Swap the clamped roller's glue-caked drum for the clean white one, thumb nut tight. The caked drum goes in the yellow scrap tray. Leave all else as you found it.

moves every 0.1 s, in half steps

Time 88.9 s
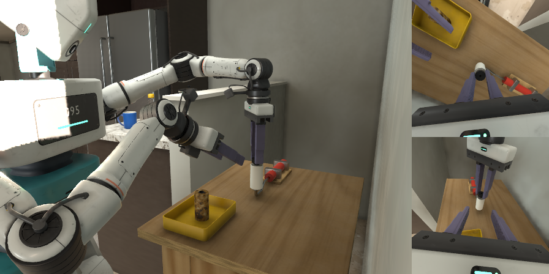C513 R516562440561553559570500428063e445561340 L537572460501600500496500600029e481502511

L496500502500608502500
L496500502500608502500
L496500502500608500500
L496500502502610500500
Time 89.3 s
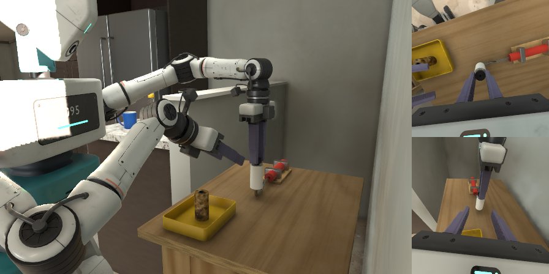C513 R516562440561553559570500428063e445561340 L537572460501600500570500571029e481503512

L496500502502610502500e498494496
L496500504502608502500
L496500504502608500500
L498500504502608500500
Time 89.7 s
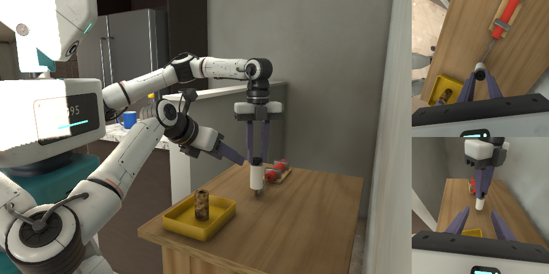C513 R516562440561553559570500428063e445561340 L536572460500600500600500498029e481503512

L498500504502608500500e500496498
L498500504502608500500
L498500504502608500500
L500500504500610500500
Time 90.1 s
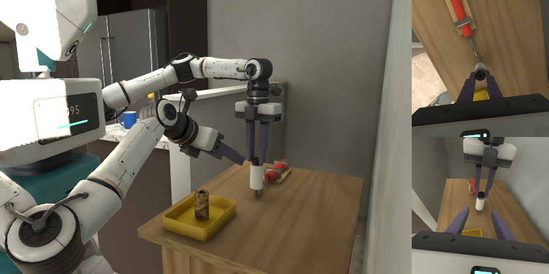C513 R516562440561553559570500428063e445561340 L536572460500600500567500426029e481503512

L500500504500610500500e498498500
L500500502500608500500
L500500502500608500500
L500500502500608498500
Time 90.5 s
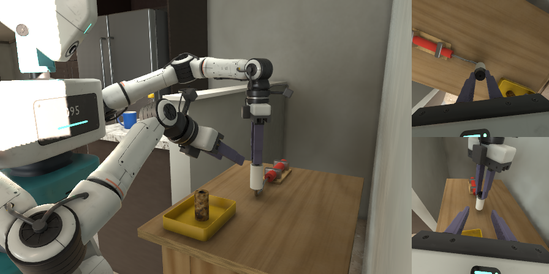C513 R516562440561553559570500428063e445561340 L536572460500600500502500400029e481503512

L500500502500602498510e503514506
L500500500500574500500
L500500500500542500500
L500500500500518500500
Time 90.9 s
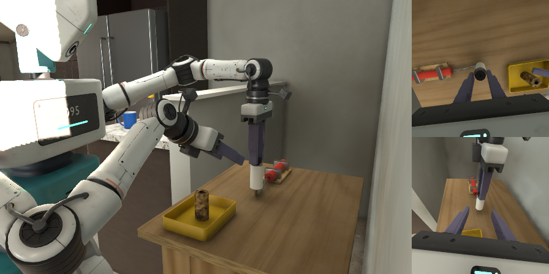C513 R516562440561553559570500428063e445561340 L536572460500600500447500415039e482505512

hold
hold
L500500500500500500500
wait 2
L500500500500456500500
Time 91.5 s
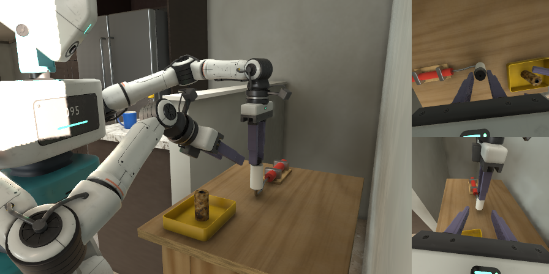C513 R516562440561553559570500428063e445561340 L536572460500600500450500413039e482505512

L500500500500412500500
L500500500500396500500e498492498
L500500500500394500500
L500500500500394500500
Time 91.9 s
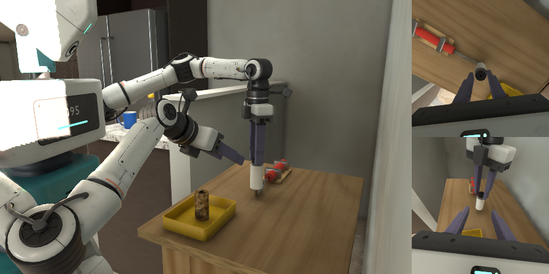C513 R516562440561553559570500428063e445561340 L536572460500600500525500403039e481503512

L500500500500394500500e498490496
L500500500500394500500
L500500500500396500500
L500500498500396500500e496490496
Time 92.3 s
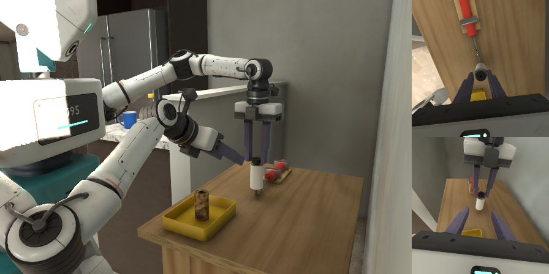C513 R516562440561553559570500428063e445561340 L536572460500600500586500450039e481500511

L500500500500394500500
L500500500500394500500
L500498500500394500500
L500500500500394500500e496490496
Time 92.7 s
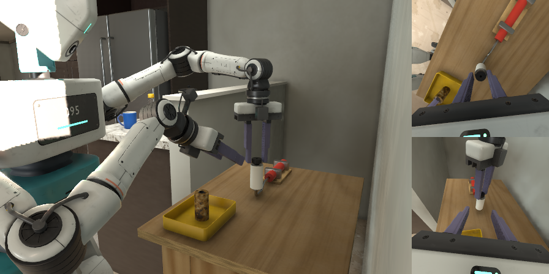C513 R516562440561553559570500428063e445561340 L536572460500600500596500527039e480497509

L500500500500396500500
L500500500500396500500
L500498500500400498462e496490496
L500500500500426498500
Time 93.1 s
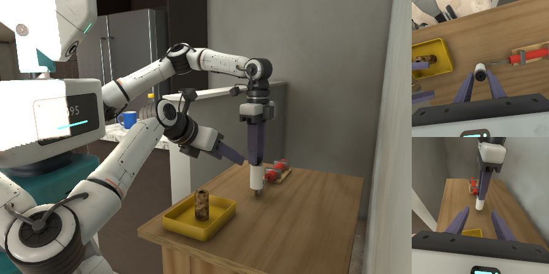C513 R516562440561553559570500428063e445561340 L536572460500600500553500585039e479494508

L500500500500466500500
L500500500500526500500
L500500500500578500500e507516509
L500502500500602500500
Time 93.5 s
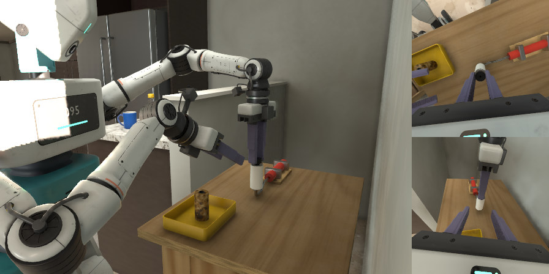C513 R516562440561553559570500428063e445561340 L536572460500600500575500566029e479496509

L500502500500606500500
L500502500500606500500
L498502500500606502500e505518509
L498502498500606500500
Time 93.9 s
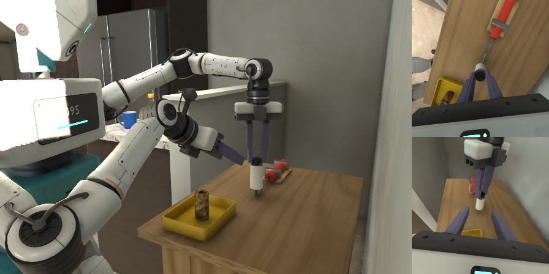C513 R516562440561553559570500428063e445561340 L536572460500600500600500493029e480499510

L498502498500606500500
L498502500500606502500e506516505
L496502500500606500500
L496502500500606500500
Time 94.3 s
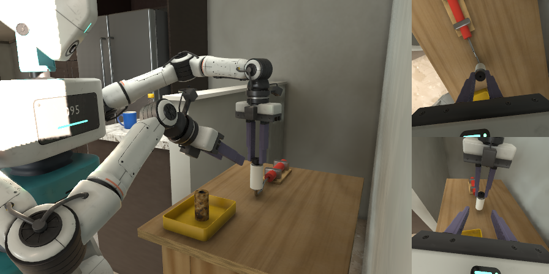C513 R516562440561553559570500428063e445561340 L537572460501600500572499431029e481501512

L496502500500606502500e504514502
L496502500500606502500e500504500
L496502500500606500500
L496502500502606500500
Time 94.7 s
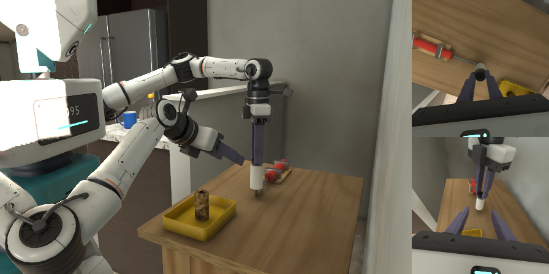C513 R516562440561553559570500428063e445561340 L537572460501600500501500400029e481502512

L496502502502600502500
L498502502500574502500
L498502502500544500500
L500502500500522500500
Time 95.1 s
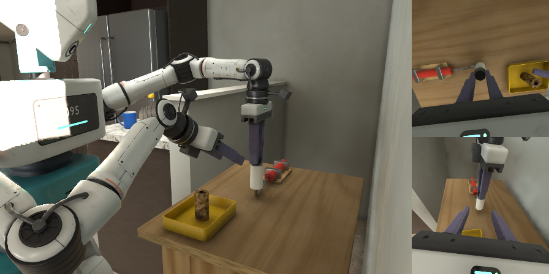C513 R516562440561553559570500428063e445561340 L536572460500600500449500414029e481503512

hold
hold
L500502500500502500518
hold
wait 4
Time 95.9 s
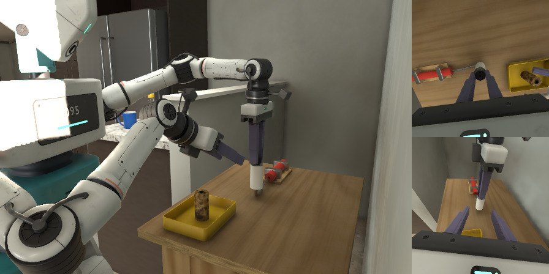C513 R516562440561553559570500428063e445561340 L536572460500600500448500415029e481503512

hold
hold
L500496500500502500504
L500478500
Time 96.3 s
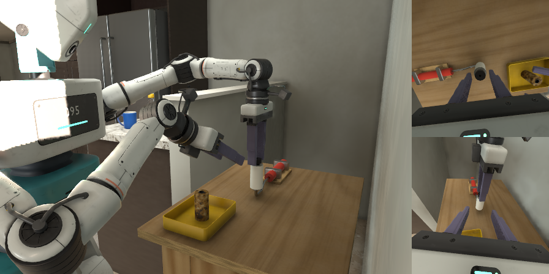C513 R516562440561553559570500428063e445561340 L536572460500600500446500416051e481503512

L500458500500500498506e496490500
L494444501499500494500
L486438503497500488503
L475438506496500480500
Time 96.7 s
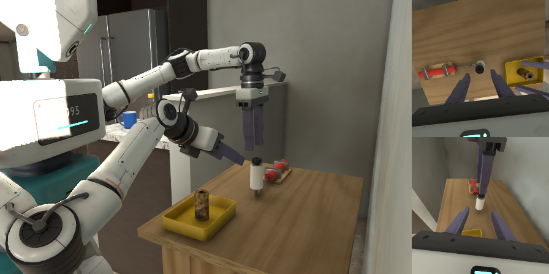C513 R516562440561553559570500428063e445561340 L534559461507600499446503416060e479499515

L467440507494500473504
L463442509493500471500
L463446507493500471500e456494560
L469456505494500477500
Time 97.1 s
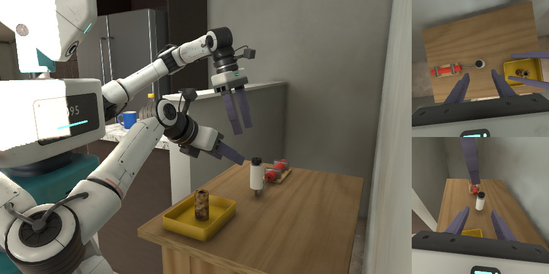C513 R516562440561553559570500428063e445561340 L526547462529596494448510415064e468495528

L480470504498500484500
L490484501
hold
hold
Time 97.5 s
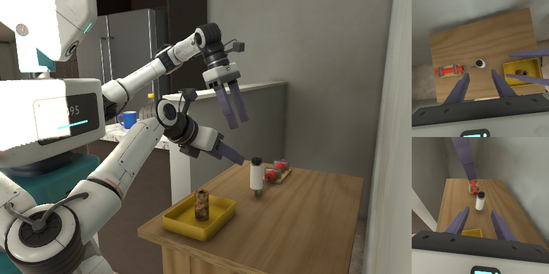C513 R516562440561553559570500428063e445561340 L524544463534594493449512415064e465495532

L500502500500500500500
hold
hold
hold
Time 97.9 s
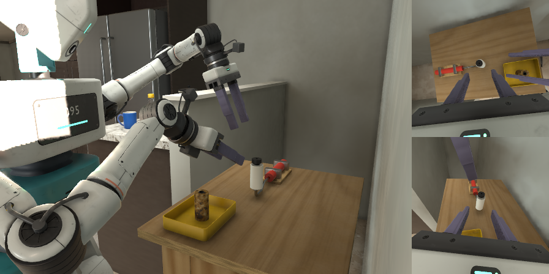C513 R516562440561553559570500428063e445561340 L524544463534594493449512415064e465495532

hold
hold
hold
hold
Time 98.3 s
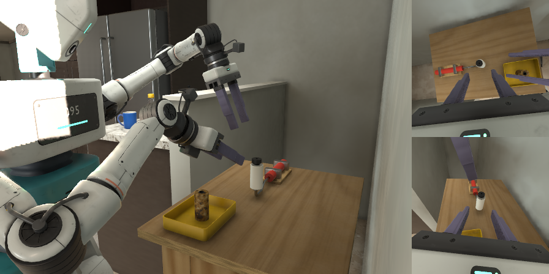C513 R516562440561553559570500428063e445561340 L524544463534594493449512415064e465495532

hold
hold
hold
hold
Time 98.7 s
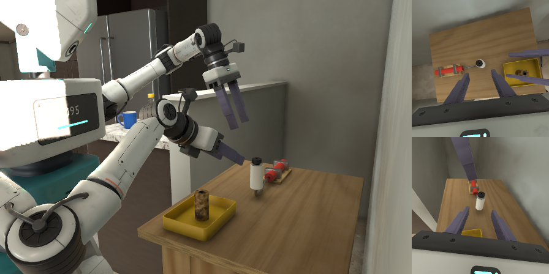C513 R516562440561553559570500428063e445561340 L524544463534594493449512415064e465495532

done
